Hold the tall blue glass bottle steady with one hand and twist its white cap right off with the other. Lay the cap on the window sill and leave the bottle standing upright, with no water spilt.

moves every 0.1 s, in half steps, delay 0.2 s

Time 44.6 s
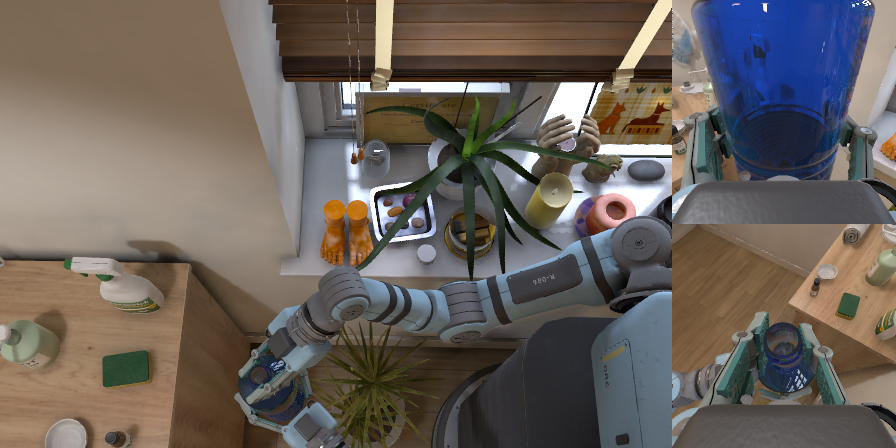C568 R456770291437565458447504585032e538771318 L454802296430500572572500570089e553794244

L504496499
hold
hold
hold
L504496501500500500530
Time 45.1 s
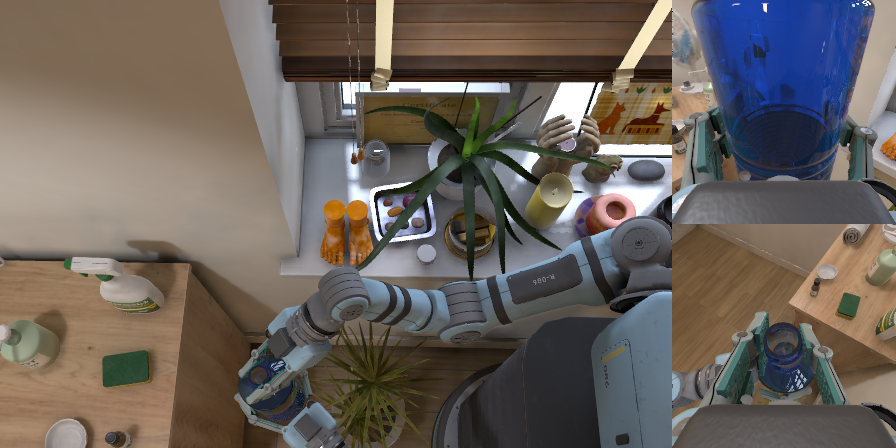C568 R456770291437565457447505585032e538771318 L454802296430500572572500570089e553794244

hold
hold
R506488501
hold
hold
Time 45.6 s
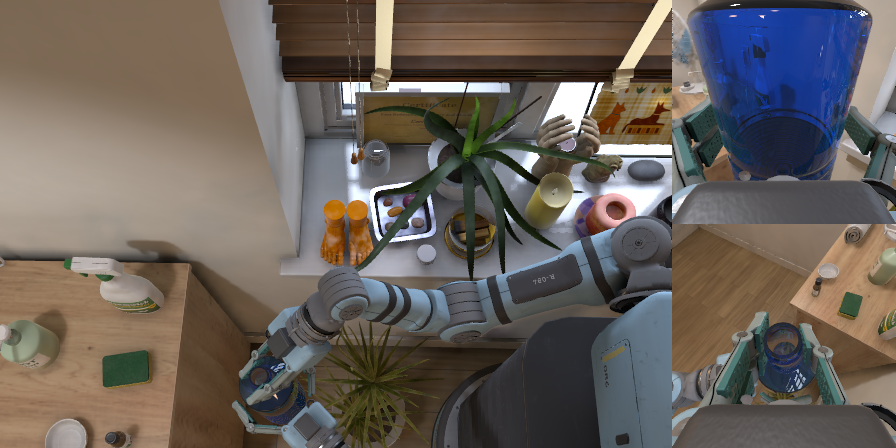C568 R456770291438565457447505585032e538771319 L454801297430500572572500570120e553794244

R506490501 L509498494
R505490507500502502500 L516496487
R507488515500508502500 L528496475
R507484529500516500500 L546502458
R507480543500524500500 L560508446
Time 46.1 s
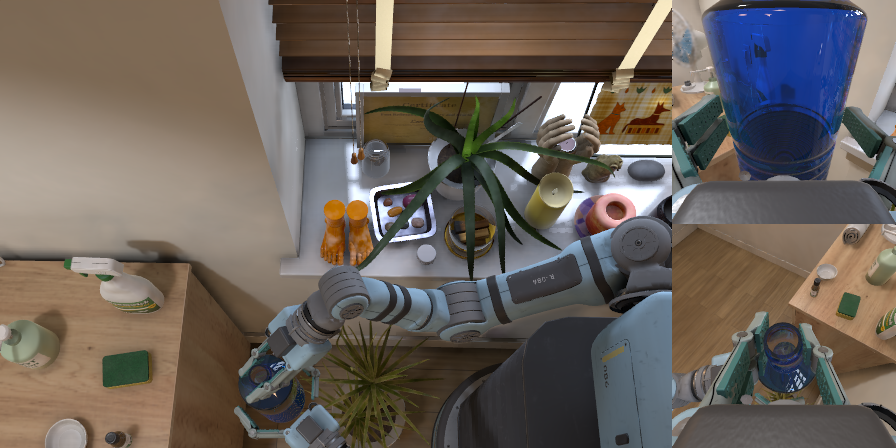C568 R456770292437565458448505585032e538771319 L456801295430500572572500570120e555795244

R508476560500532502500 L567510438
R507474568501538504500 L567508438
R509470569500538502500 L565508439
R507470568500538502500 L556508446
R505472568500538502500 L542506461
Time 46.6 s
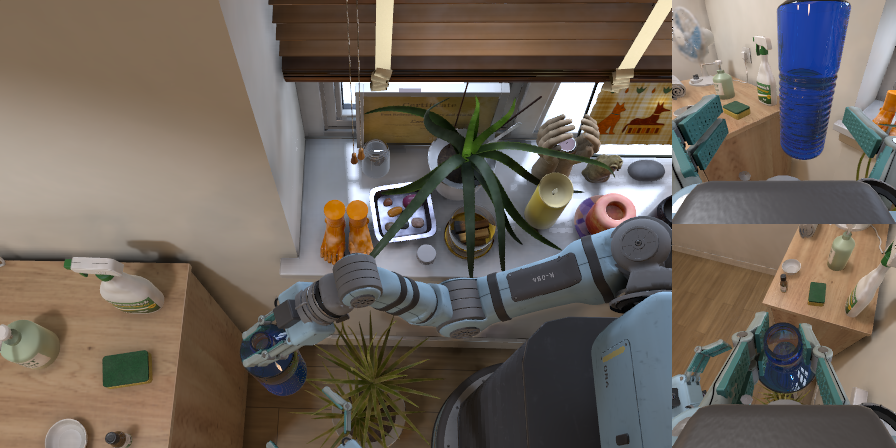C568 R456766306429566476473505596032e539773321 L471804280430501571571500570120e570806236

R505474570500540502500 L530504473
R508474572500540502500
R509474567501538504500
R515474568498540502500
R523474567500540502500
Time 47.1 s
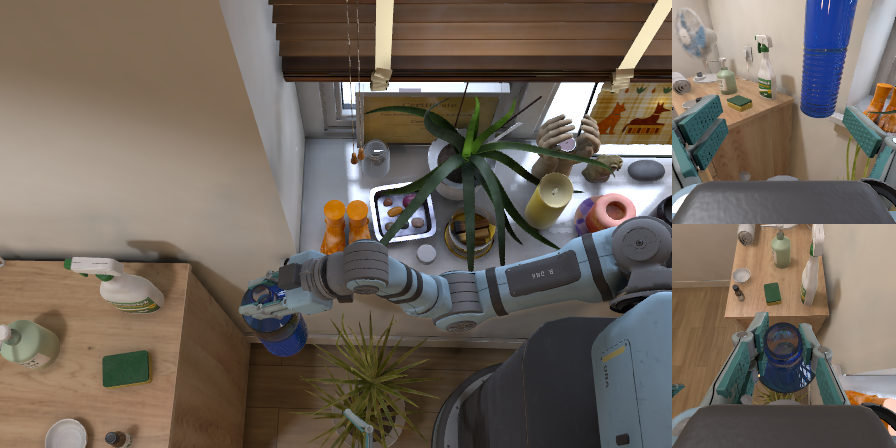C568 R457761325424565502507505600032e537771323 L478806272430500572572500570120e579810229

R533472564500540502500
R538472561500538502500
R542470560500540502500
R540470560500540502500
R541472562501540504500
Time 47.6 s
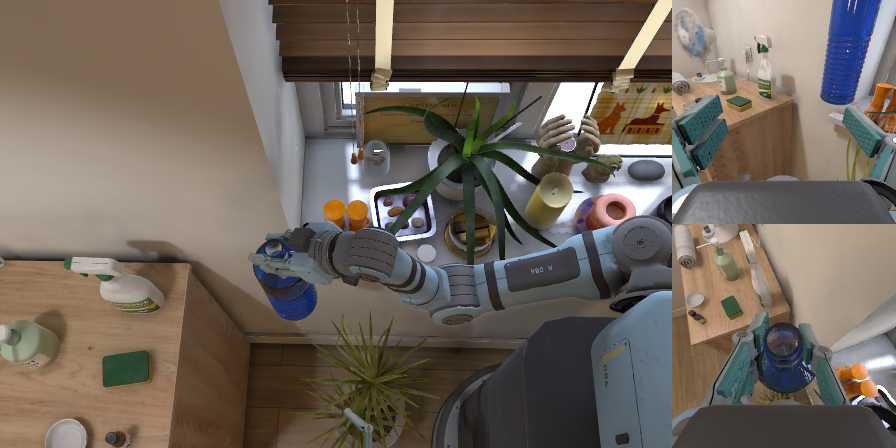C568 R463756342430566528541505591032e536769325 L478806272430500572572500570120e579810229

R541474562500538502500
R541472562502538502500
R539472565502538502500
R534474571500536502500 L506498497
R528478583500534502500
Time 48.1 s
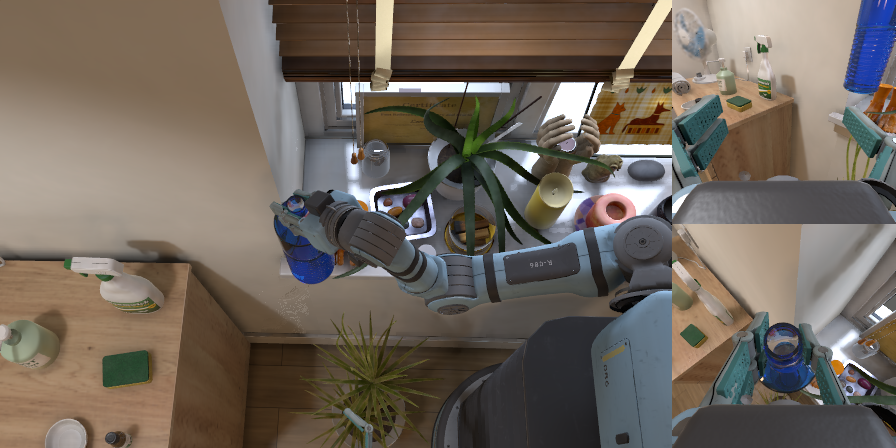C568 R473750362446565553573504568032e534764330 L478806272430500572572500570120e579810229

R520478596502534502500
R512480601504532501500
R512484599502530500500
R512490597500528498500
R510498589500526500500
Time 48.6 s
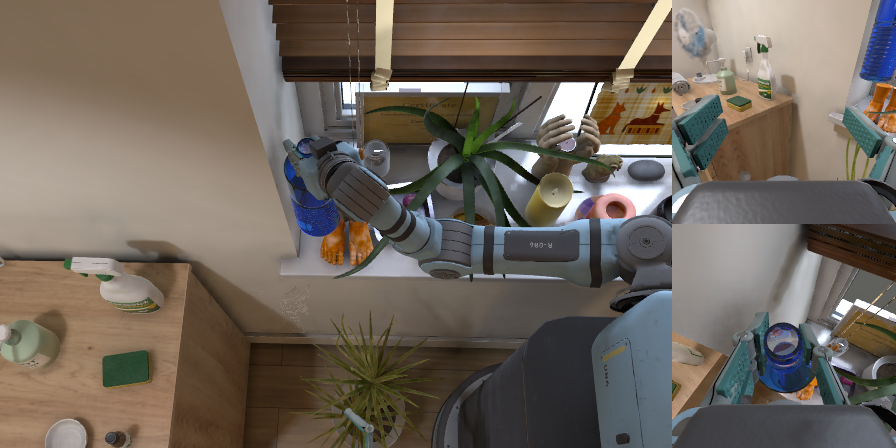C568 R476747385462565566589505546032e533759342 L478806272430500572572500570120e579810229

R510510575502522500500
R509528557502518500500
R509544543500516498500
R508558527500514498500
R507564517499512496500
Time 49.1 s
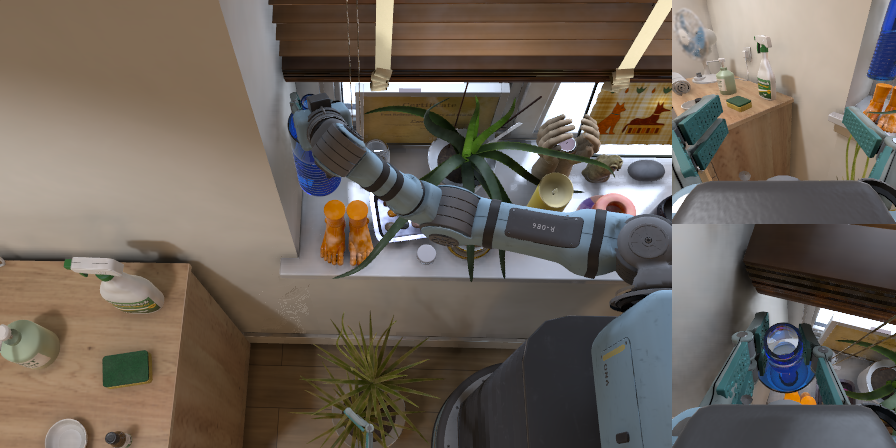C568 R477753407477564573596506526032e535755354 L478806272430500572572500570120e579810229

R505562515499508496500
R503556518497506496500
R504550522498504498500
R504542524
R505532530500500498500
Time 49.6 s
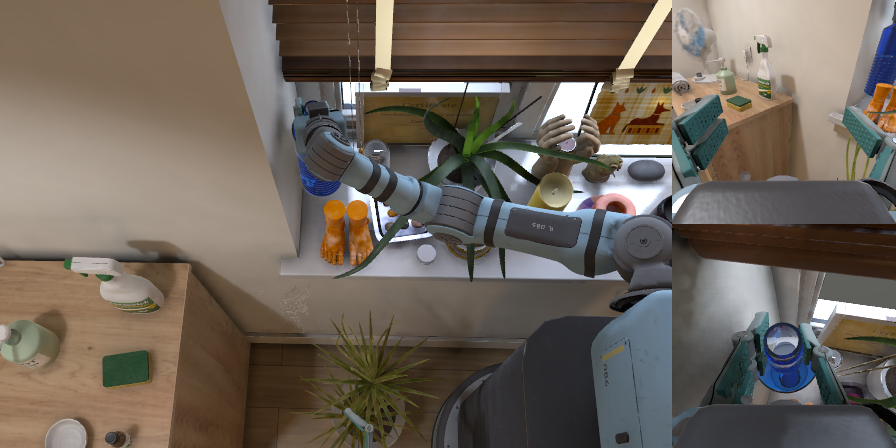C568 R477771414484565575598506517032e538762357 L478806272430500572572500570120e579810229

R505524530
R503516530
R502512526
R503508516
R505506505
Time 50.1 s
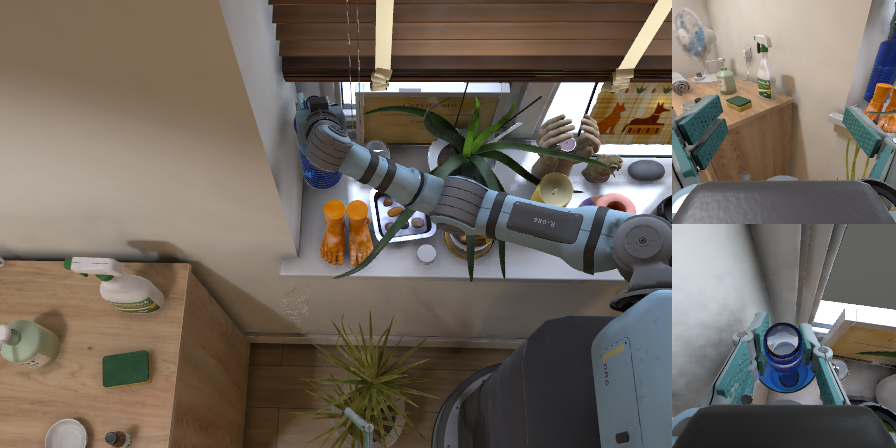C568 R476781424484565575599506516032e540763361 L478806272430500572572500570120e579810229

R506500497
R505498493
R503500495
hold
hold
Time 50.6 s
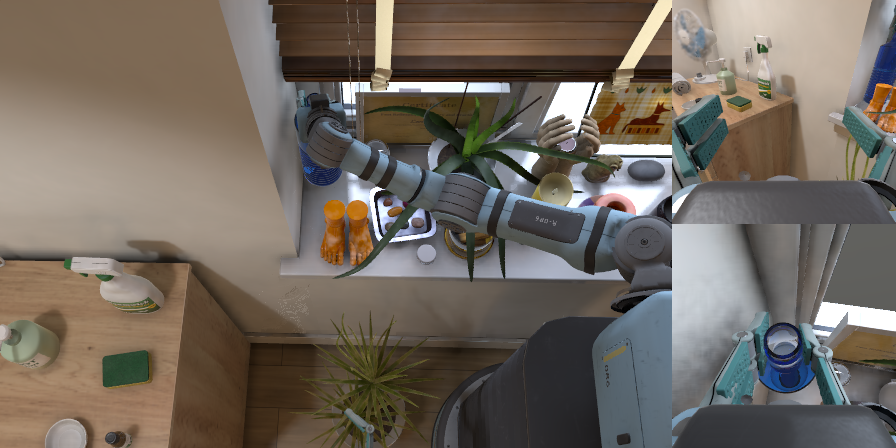C568 R476783426484564575598506516032e540762363 L479806272430500572572500570120e579810229

R504500497
hold
L500500498
hold
hold
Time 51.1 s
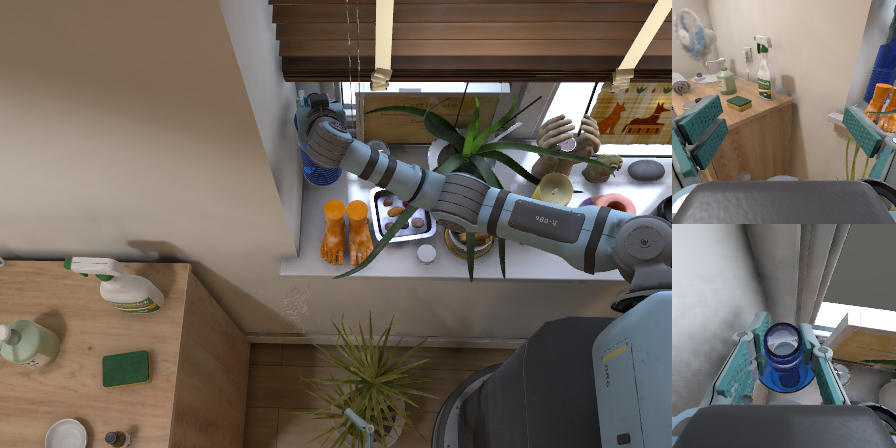C568 R476783426484564575598506516032e540762363 L478806272430500572572500570120e579810229

L500498498
hold
R502492498500500500500
hold
hold
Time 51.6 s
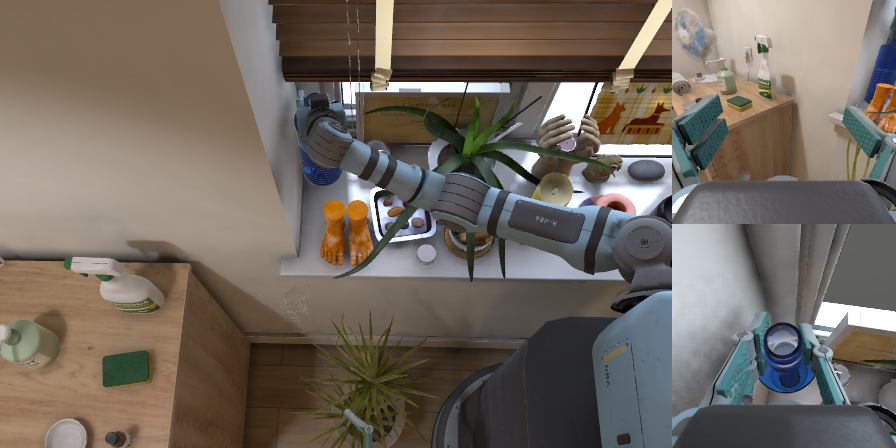C568 R476783426484564575598506516032e540762363 L478806272430500572572500570120e578810228

R503492495
hold
R505490495
R503490495
hold
